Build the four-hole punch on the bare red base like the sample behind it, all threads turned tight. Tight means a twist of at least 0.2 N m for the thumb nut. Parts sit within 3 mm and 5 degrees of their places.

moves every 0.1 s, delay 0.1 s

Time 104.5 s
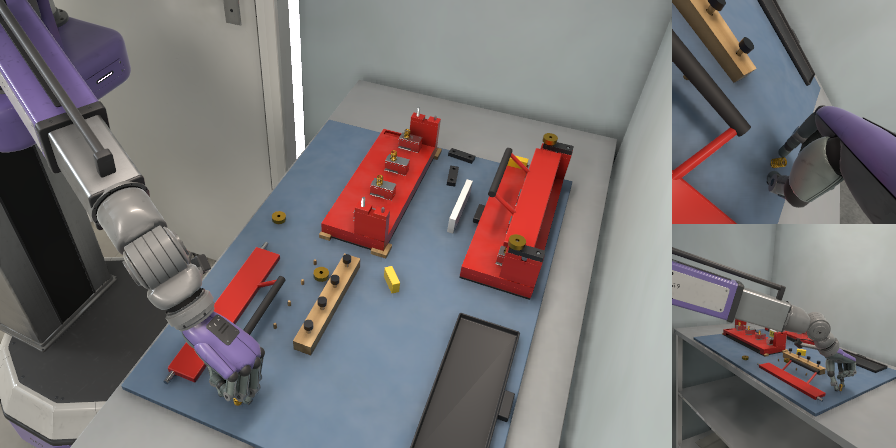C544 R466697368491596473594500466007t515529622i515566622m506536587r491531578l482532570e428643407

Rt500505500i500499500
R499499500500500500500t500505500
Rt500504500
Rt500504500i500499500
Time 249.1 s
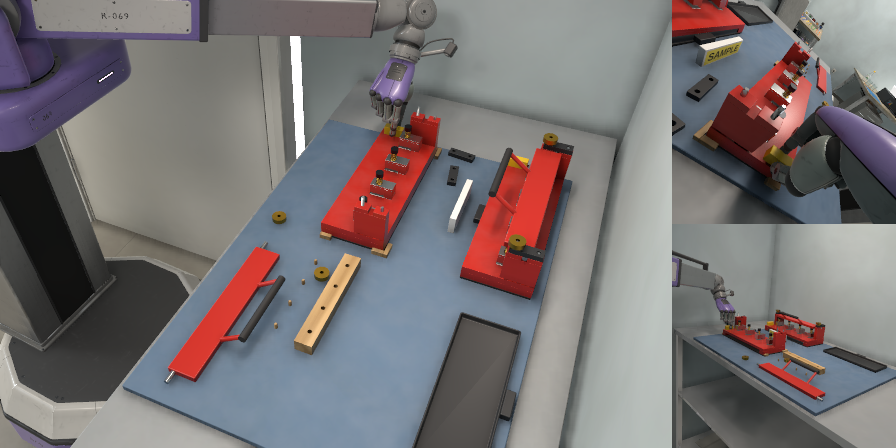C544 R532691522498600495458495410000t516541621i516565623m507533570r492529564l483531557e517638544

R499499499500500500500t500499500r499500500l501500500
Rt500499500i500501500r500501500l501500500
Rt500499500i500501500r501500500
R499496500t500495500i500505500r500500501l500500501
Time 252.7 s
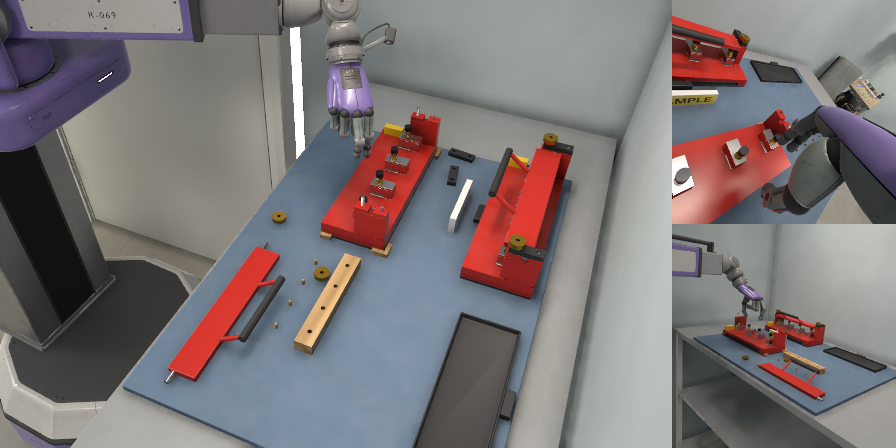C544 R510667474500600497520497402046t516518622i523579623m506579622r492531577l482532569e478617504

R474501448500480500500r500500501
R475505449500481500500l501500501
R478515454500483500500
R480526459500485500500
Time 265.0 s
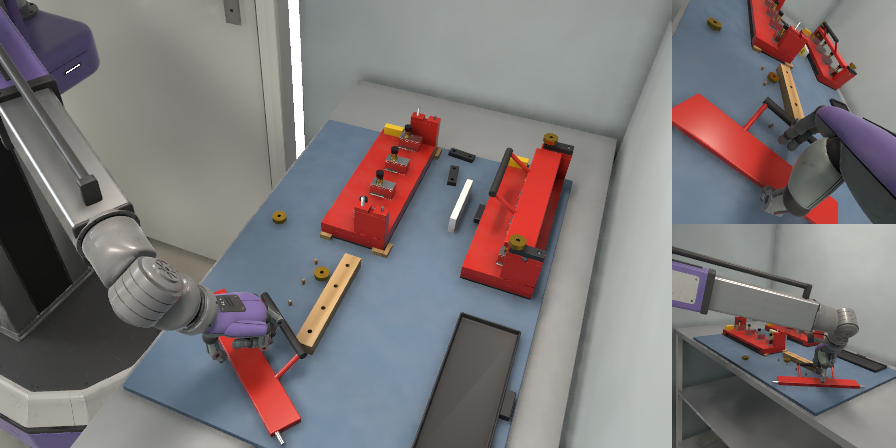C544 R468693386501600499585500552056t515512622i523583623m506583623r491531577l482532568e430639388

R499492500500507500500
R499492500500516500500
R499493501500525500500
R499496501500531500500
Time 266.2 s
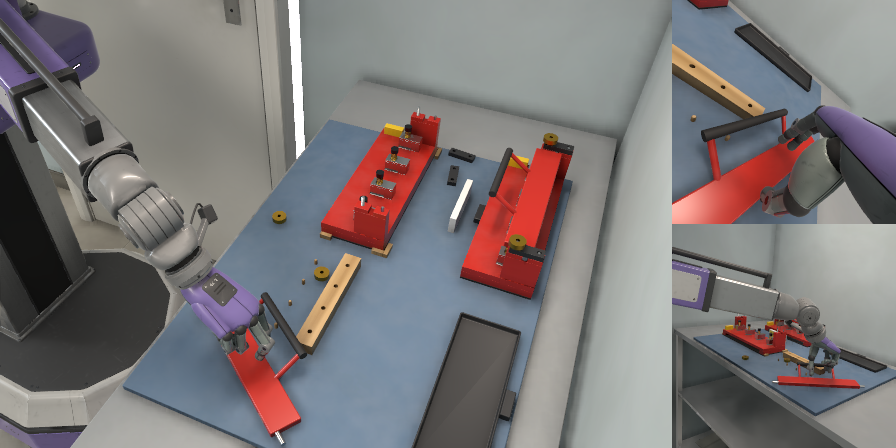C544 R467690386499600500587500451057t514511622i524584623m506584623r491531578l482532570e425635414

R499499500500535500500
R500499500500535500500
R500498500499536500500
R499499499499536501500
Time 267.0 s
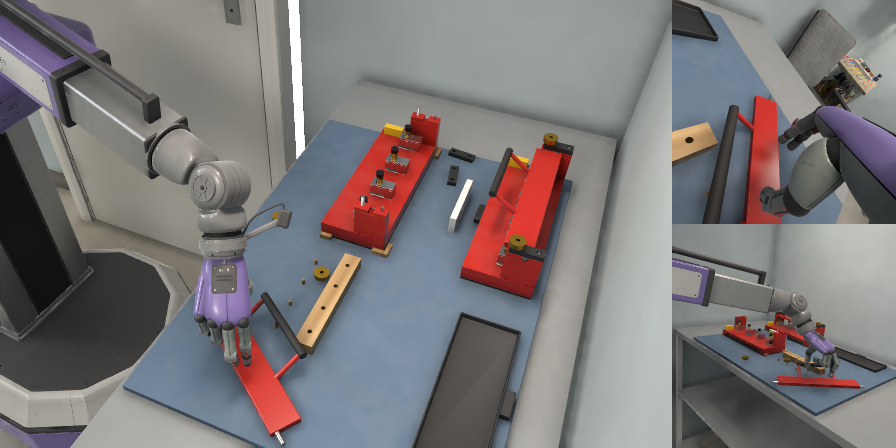C544 R467689386500600500500500400057t514511622i524584623m506584623r491531578l482532570e442635428

R499499499500536501500
R499499500500536501500
R499499500500535501500
R499499500500535501500
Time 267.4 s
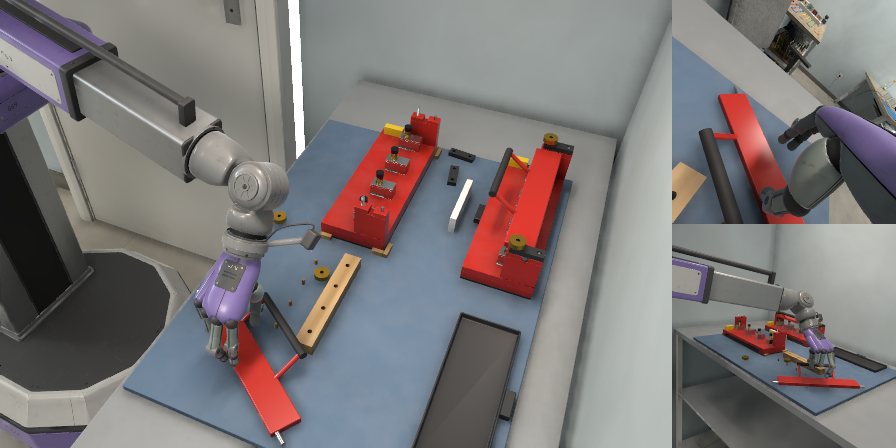C544 R467689386501600500452500412057t514511622i524584623m506584623r491531578l482532570e454635426

R499500500501534501500
R499501499501531501500
R499503499500524501500
R499504500500514500500
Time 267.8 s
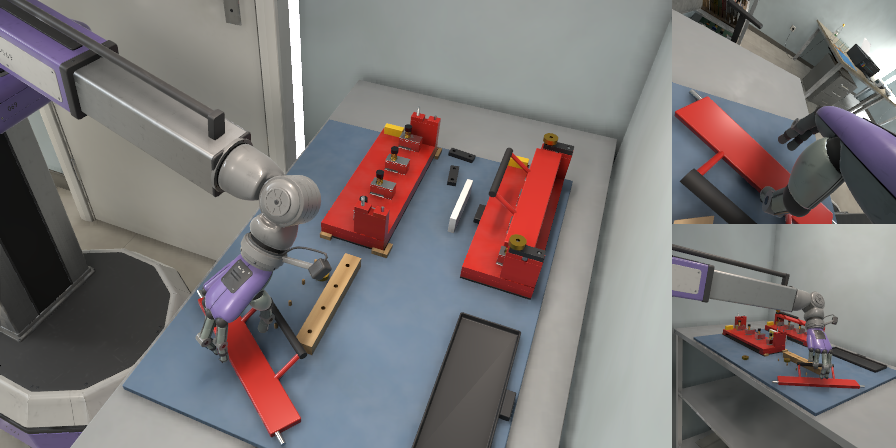C544 R467690385500600500419500442057t514511622i524584623m506584623r491531578l482532570e465636420

R499503501501506500500
R499501500501502500500
hold
R499499500
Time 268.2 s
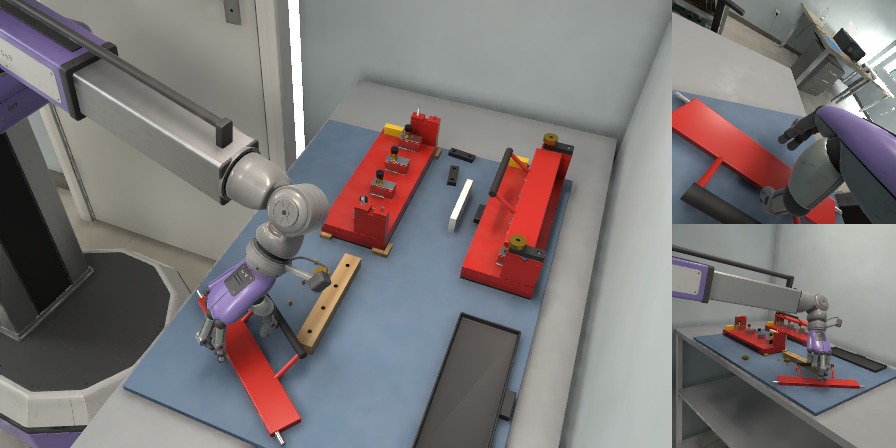C544 R467691385500600500414500449057t514511622i524584623m506584623r491531578l482532570e468637417

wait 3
R499503500
R499507500
R499512500
R499515500
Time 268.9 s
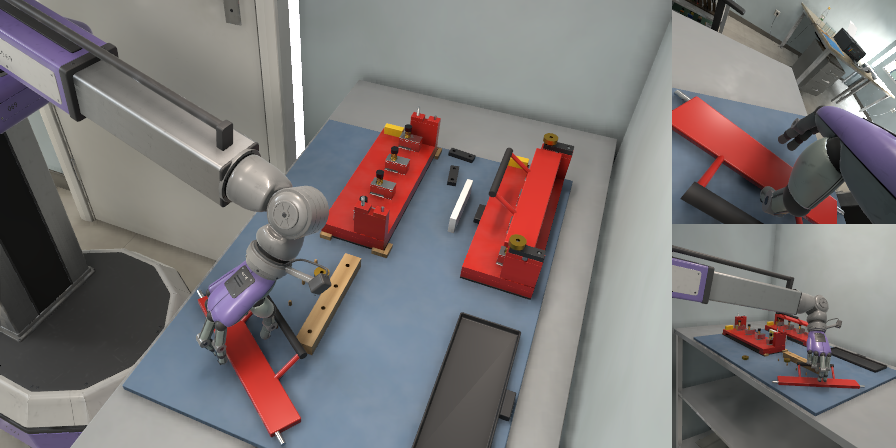C544 R467693385500600500414500449057t514511622i524584623m506584623r491531578l482532570e468639417

R499514500
R499509500
hold
R499501500
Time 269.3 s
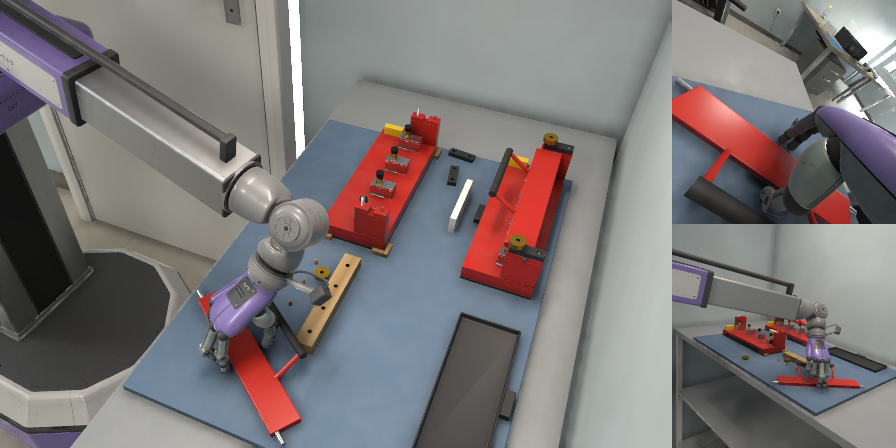C544 R467698385500600500414500449057t514511622i524584623m506584623r491531578l482532570e468643417

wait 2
R499499500t501502500i500498500m500499500
R499499500500499500500t501505500i500495500m500495500
hold
R499499500500500500500t500504500i500495500m500495500
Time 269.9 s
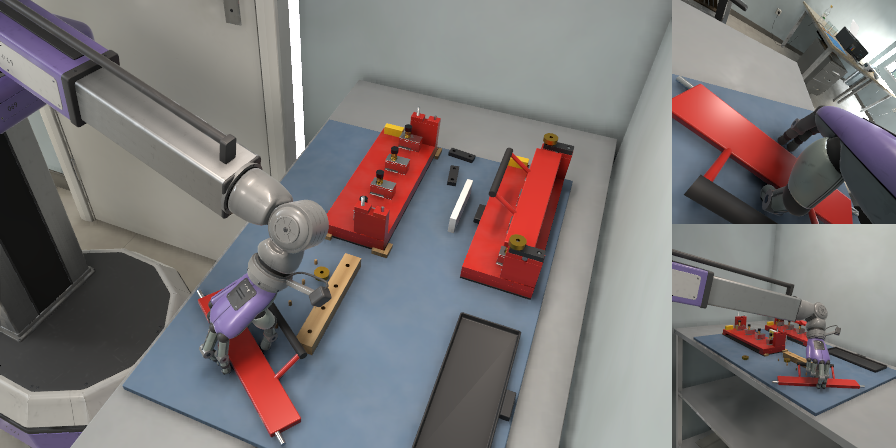C544 R467699385500600500414500448052t515513622i523580623m506581623r491531578l482532570e468644417

Ri500495500m500496500
Rt500502500i500495500m500496500
Rt500503500i500498500m500496500
Rt500498500i500501500m500499500
Rt500507499i500496500m500497500r500500498
Rt501516497i499491499m500494498r500499496l501499497
Rt502522494i499488498m500490497
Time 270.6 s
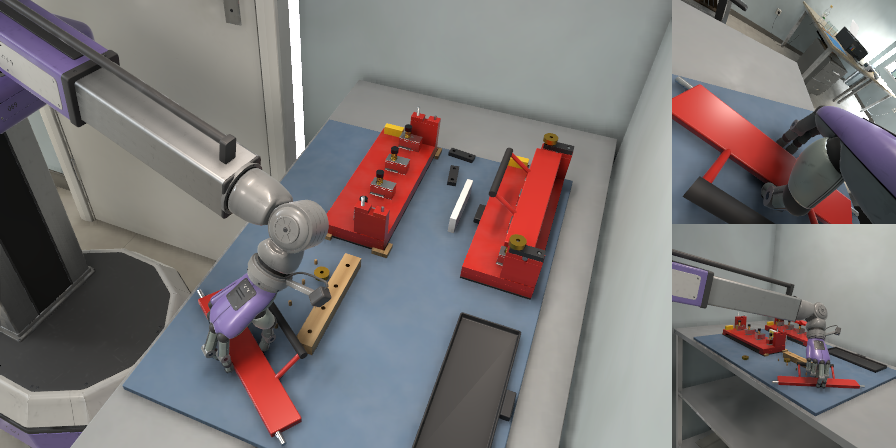C544 R467699385500600500414500449045t515516622i524576623m506576623r491531578l482532570e468644417

Rt502521495r500499496l502499496
Rt502522495i499487498m500489497r500499496l502500496
Rr500499496l502500496
Rr500499496l501499496
Rr500499496l500499496
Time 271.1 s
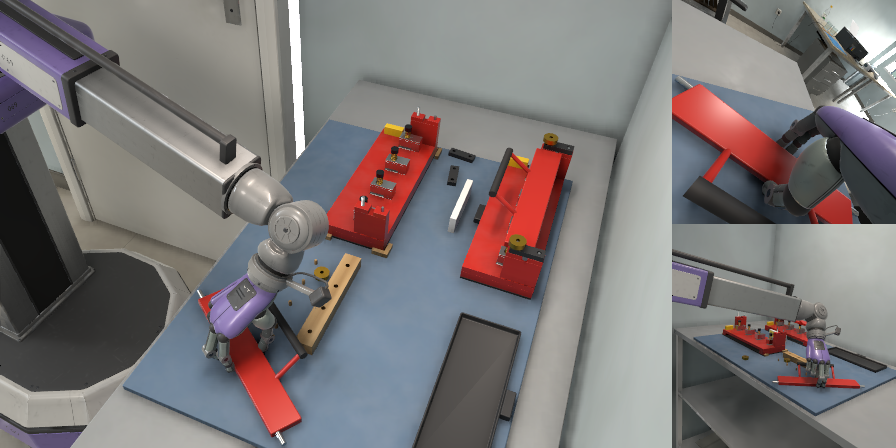C544 R467699385500600500414500449042t515517622i524575623m506575622r492530573l484531563e468644417

R499498501500499500500
R500494502r500499496l500500498
R501489504500498500500r500499496l500501498
R505479510500494500500
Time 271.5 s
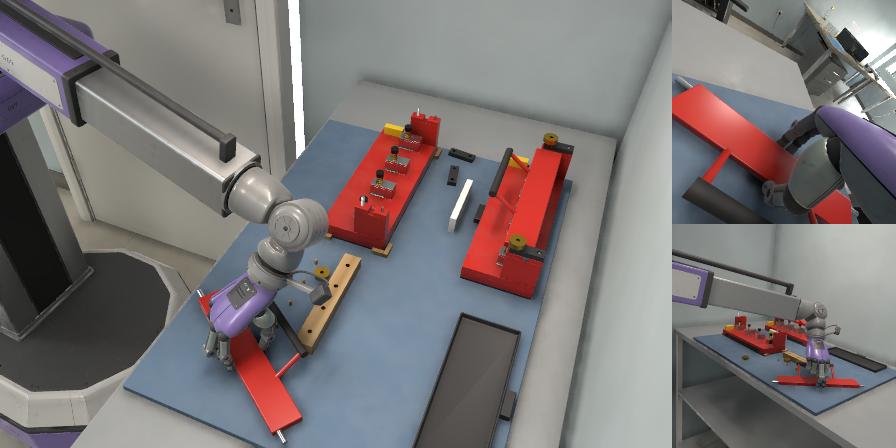C544 R467698386500600500415500448042t515517622i524574623m506575622r492529568l483530559e468643417

R510471517500489500500i499488498r500500496l500501499
R515465524499484500500
R517464527500482500500
R518463529500481500500
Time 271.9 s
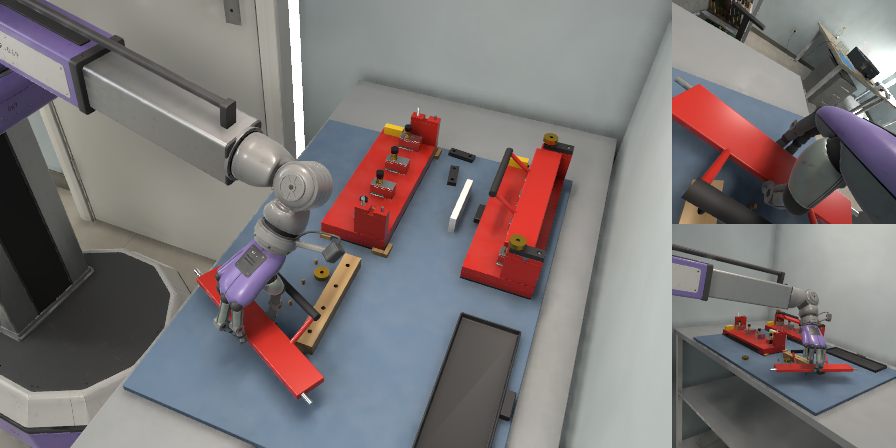C544 R472687393500600500425499434042t515517622i524574623m506575622r492528565l483531557e469635426

R518465529500481499500r500501498l501500500
R519465530500481499500
R518466529500481500500
R518470529500481500500
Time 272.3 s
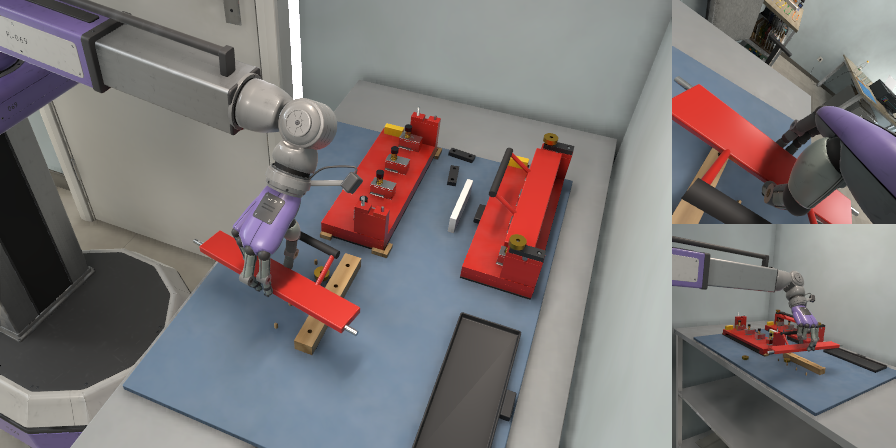C544 R480673405500600500445500416042t515517622i524574623m506575622r492529565l483531556e469623440

R518476529500481500500
R519485530501480499500
R518492529501481499500
R518497529500481499500
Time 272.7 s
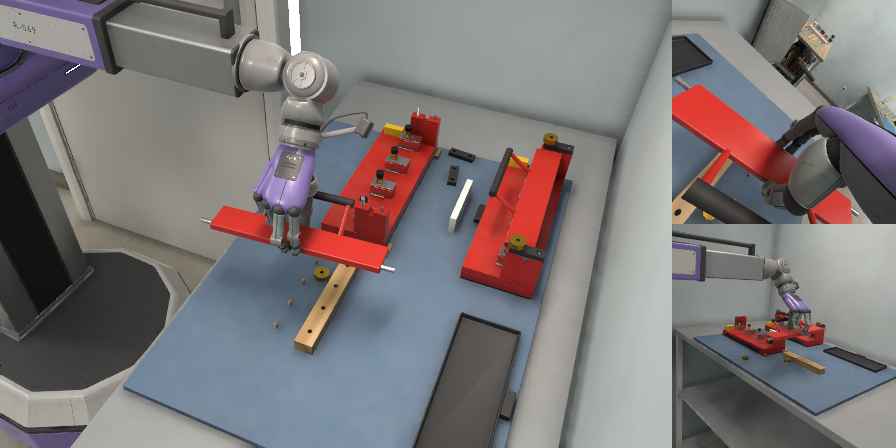C544 R488666417500600500470500404042t515517622i524574623m506574622r492529565l483531556e469615453

R518498529500481500500
R518498529500481500500
R518497529501480499500
R518498529501480499500
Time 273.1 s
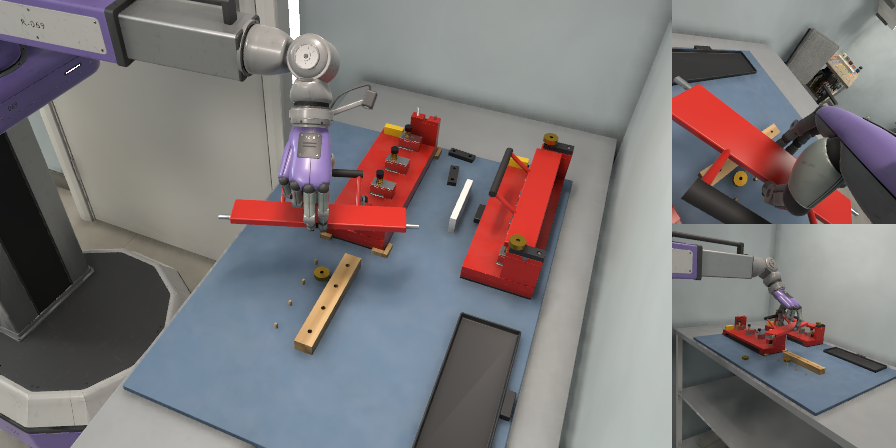C544 R495666428499600499494499400042t515517622i524574623m506574622r492529565l483531556e469615464

R518498529501481499500
R518498529500481500500
R518497529500481500500
R518497529500480499500
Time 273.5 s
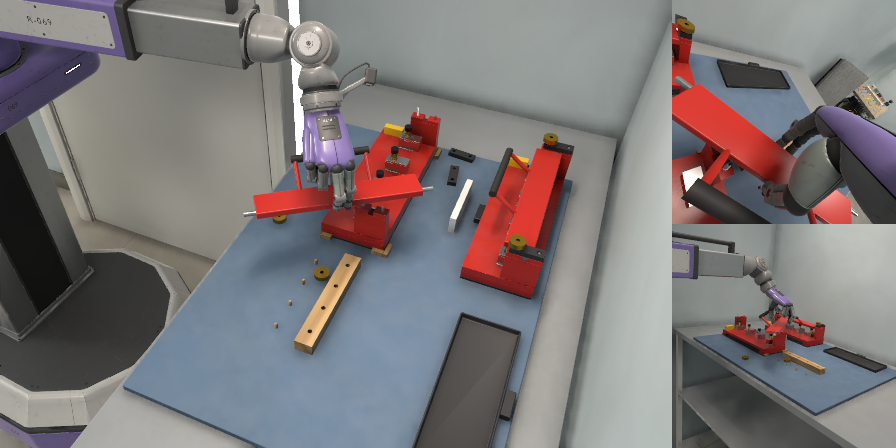C544 R502666440500600499521499402042t515517622i524574623m506574622r492529565l483531556e469615473

R518497529501480499500
R518497528501481500500
R519497529501481500500
R518497529501481499500
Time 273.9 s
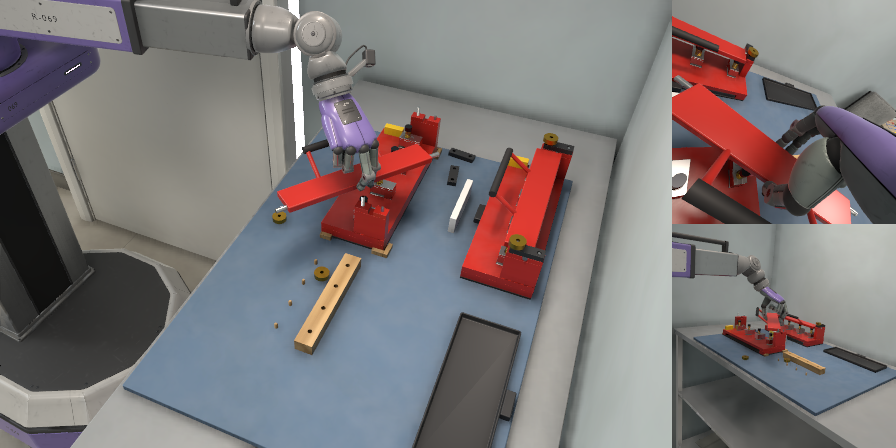C544 R511666454499600499550500414042t515517622i524574623m506574622r492529565l483531556e469615480

R518497529500480499500
R518497529500481499500
R518498529501481500500
R518498529501481500500
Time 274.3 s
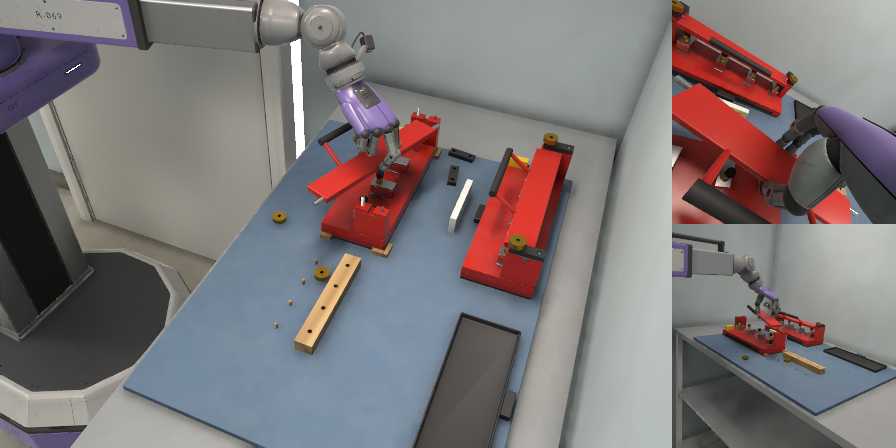C544 R519666466500600499572499430042t515517622i524574623m506574622r492529565l483531556e471615486

R518497528501481500500
R516499526501482499500
R515503524501483499500
R510512518500488499500
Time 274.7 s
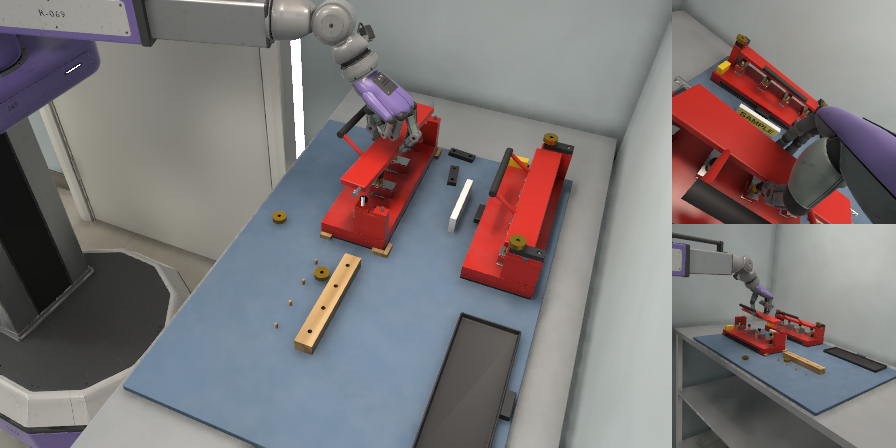C544 R527666478500600499588500452042t515517622i524574623m506574622r492529565l483531556e475615490

R506519511500493500500
R501518504
R500512500501499500500
R498504499
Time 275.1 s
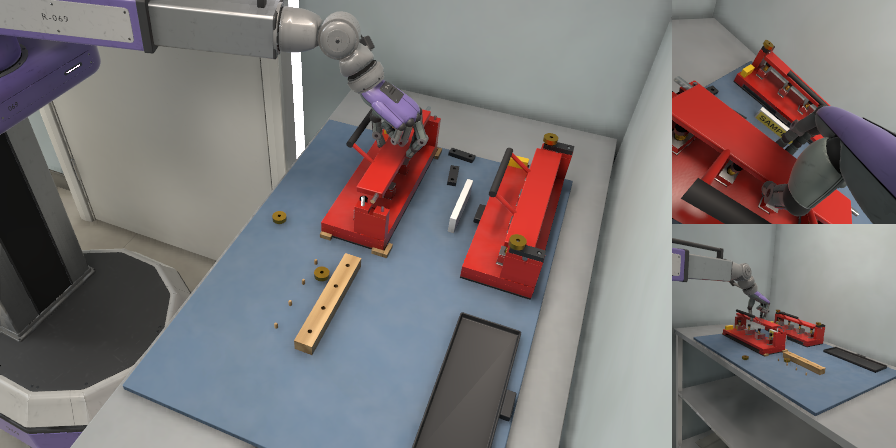C544 R530674482500600499592500460042t515517622i524574623m506574622r492529565l483531556e477621492

R498500499
hold
hold
hold
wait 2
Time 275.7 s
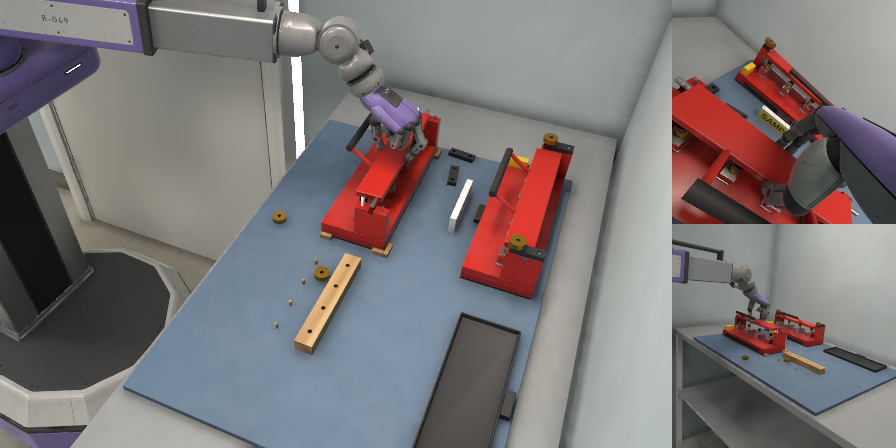C544 R530675482500600500592500460042t515517622i524574623m506574622r492529565l483531556e477623492

R498496499
hold
hold
hold
R499499499
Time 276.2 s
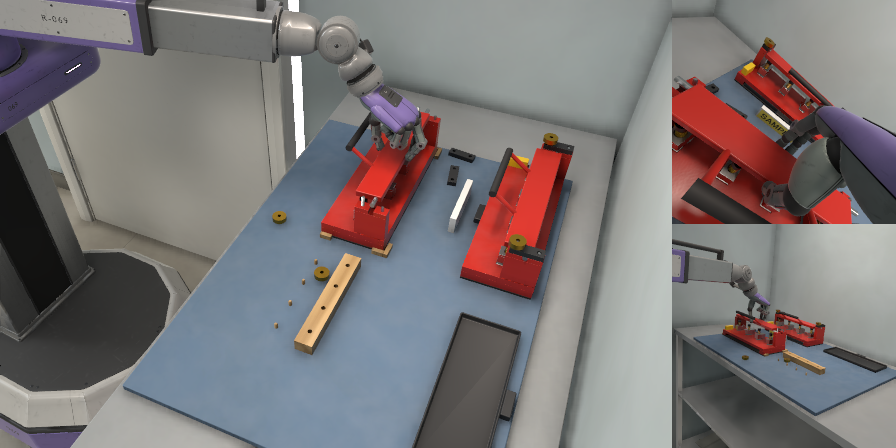C544 R529675482500600500592500460042t515517622i524574623m506574622r492529565l483531556e477623492

R499501499
R499502499500500501500
R499502499
hold
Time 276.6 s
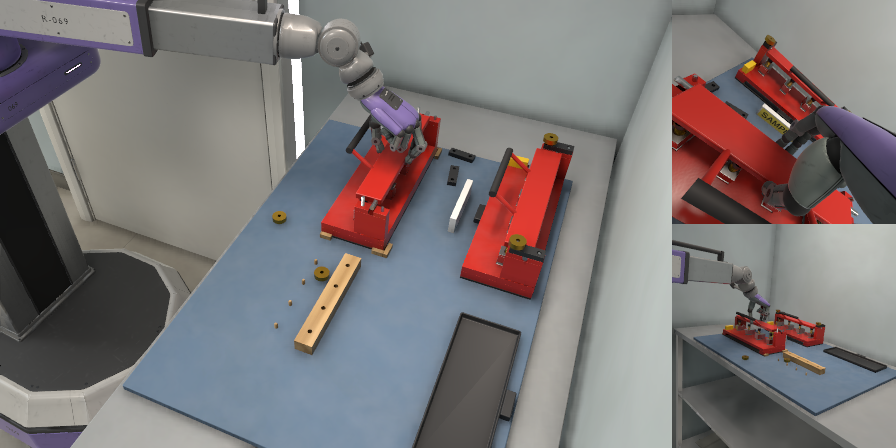C544 R529676481499600500592500460042t515517622i524574623m506574622r492529565l483531556e477624492

hold
hold
R499499500
R499501500
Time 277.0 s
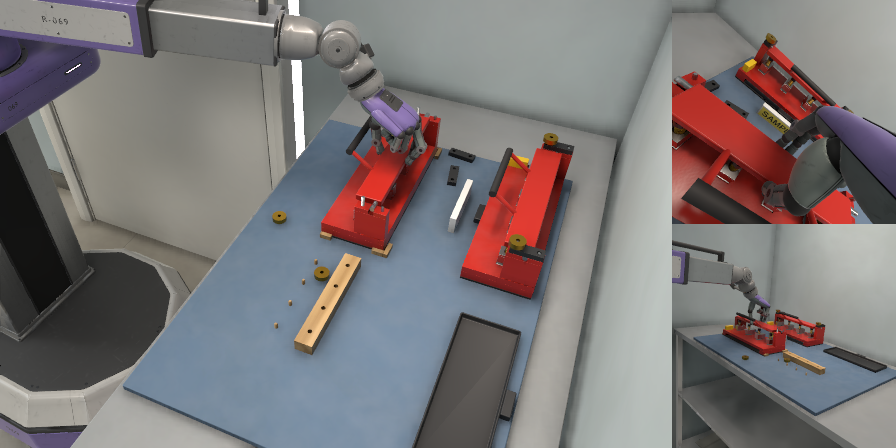C544 R529677481499600500592501460042t515517622i524574623m506574622r492529565l483531556e478624492

R499503500
R499502499
hold
R499498499
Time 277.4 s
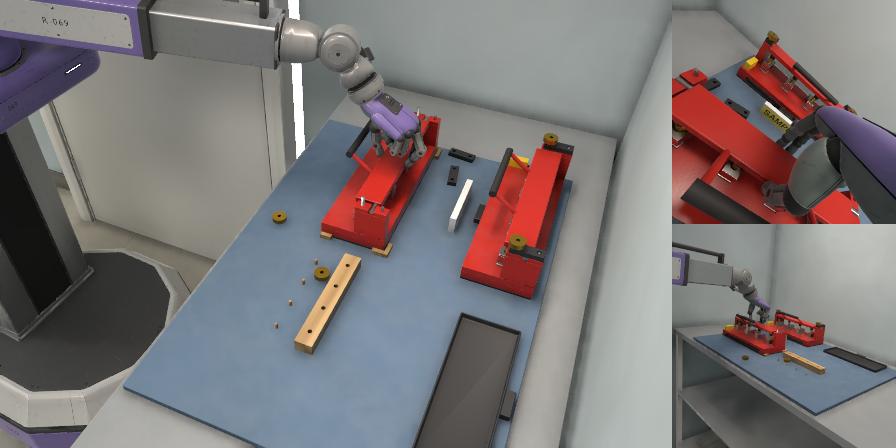C544 R530679481499600500592501460042t515516622i524574623m506574622r492529565l483531556e478626492

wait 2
R499499500t501512498i499494500m500495499r500500499
Rt500501500i500501500m500501500r500499500
Rt500499500r499500500
R499498499r500501500
R499493499t500499500i500501500m500501500r500501499
R499487500r500500499
